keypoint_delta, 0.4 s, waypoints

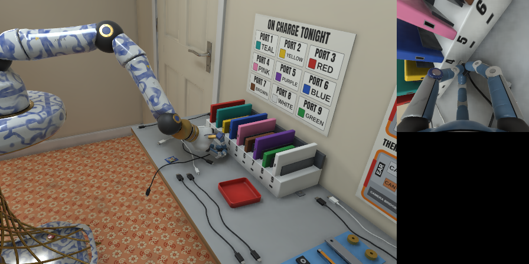R 108 555 913, 72 57 39, -49 82 -28, 7, tips 0 -6 144, 14 6 146, -13 6 146. Base. Camera 1367, 2 47 88, 100 -4 0

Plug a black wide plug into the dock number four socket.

R502500502496506498503495502t500503498i481495490m518496491
